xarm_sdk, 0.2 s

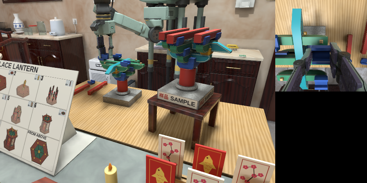R 753 192 240, 0 0 -100, 37 -93 0, 33. Base. Camera 1240 943 421, -62 -68 -39, -74 68 -2
arm.set_servo_cartesian([752.9, 191.8, 239.7, -180.0, 0.1, 21.7])
arm.set_gripper_position(232)
base.move(0.0, 0.0, 0.0)

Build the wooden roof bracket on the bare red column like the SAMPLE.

arm.set_servo_cartesian([752.0, 191.8, 237.4, -180.1, 0.0, 21.8])
arm.set_gripper_position(172)
base.move(0.2, 0.0, 0.0)
